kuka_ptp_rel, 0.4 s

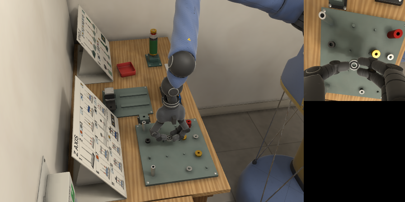R joints 112 9 -118 97 -63 18 -8, 751 82 49, 0 0 -100, -100 -9 0, 17, tips 0 -22 158, 15 17 160, -15 18 161. Torso joints 555. Base. Camera 961 933 976, -12 -76 -64, -99 16 0

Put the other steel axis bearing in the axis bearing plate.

PTP_REL {A1 5.11, A2 7.64, A3 1.42, A4 6.81, A5 -2.99, A6 2.06, A7 4.88}
GRIP(2.5)
SET_base({forward 0.0, left 0.0, turn_left 0.04})
